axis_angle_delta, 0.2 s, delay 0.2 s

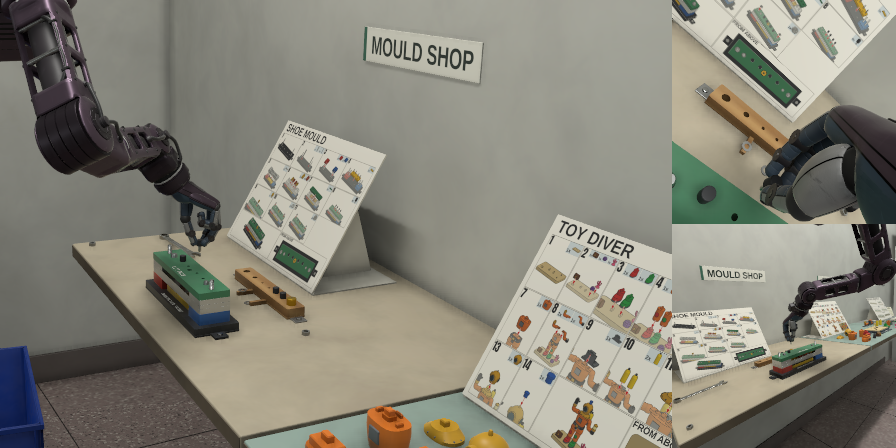R 325 -243 123, 0 0 -100, 96 -29 0, 4, tips 13 30 105, 20 48 105, 5 45 106, -9 35 50, -18 34 46. Base. Camera -592 -1534 594, 67 69 -27, 72 -69 4

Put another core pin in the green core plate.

position: -2.3 1.1 -1.5; rotation: 0.02 -0.02 1.00 2.5; gripper: 0.0; thumb: 0.0 0.8 -0.2; index: -0.1 -0.3 -0.1; middle: 0.0 -0.4 -0.2; ring: 0.0 0.0 0.0; little: 0.0 0.0 -0.1
base: 0.0 0.0 0.0
